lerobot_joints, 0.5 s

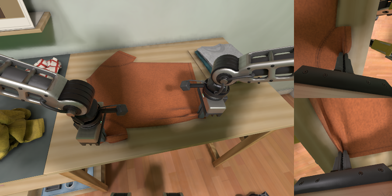R joints 95 45 -122 111 -98 62 -23, 393 -198 814, 1 0 -100, 100 0 1, 4. L joints 97 39 -127 128 -107 61 1, 305 147 815, 0 -1 -100, -100 1 0, 3. Torso joints 397. Base. Head 0 52. Camera 114 0 1263, 62 0 -79, 0 -100 0
{"right_j1.pos": 95.3, "right_j2.pos": 45.2, "right_j3.pos": -122.4, "right_j4.pos": 110.8, "right_j5.pos": -97.8, "right_j6.pos": 61.9, "right_j7.pos": -23.4, "right_grip.pos": 3, "left_j1.pos": 97.1, "left_j2.pos": 38.9, "left_j3.pos": -127.4, "left_j4.pos": 127.7, "left_j5.pos": -107.0, "left_j6.pos": 60.5, "left_j7.pos": 0.9, "left_grip.pos": 3, "t1.pos": 396.9, "forward.pos": 0.0, "left.pos": 0.0, "turn_left.pos": 0.0, "pan.pos": -0.1, "tilt.pos": 51.9}

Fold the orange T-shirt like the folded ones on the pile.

{"right_j1.pos": 96.3, "right_j2.pos": 49.1, "right_j3.pos": -123.8, "right_j4.pos": 120.3, "right_j5.pos": -101.7, "right_j6.pos": 63.2, "right_j7.pos": -16.9, "right_grip.pos": 2, "left_j1.pos": 94.3, "left_j2.pos": 41.3, "left_j3.pos": -125.5, "left_j4.pos": 135.9, "left_j5.pos": -112.7, "left_j6.pos": 65.5, "left_j7.pos": 8.1, "left_grip.pos": 2, "t1.pos": 396.0, "forward.pos": -0.2, "left.pos": 0.0, "turn_left.pos": 0.0, "pan.pos": -0.1, "tilt.pos": 51.9}
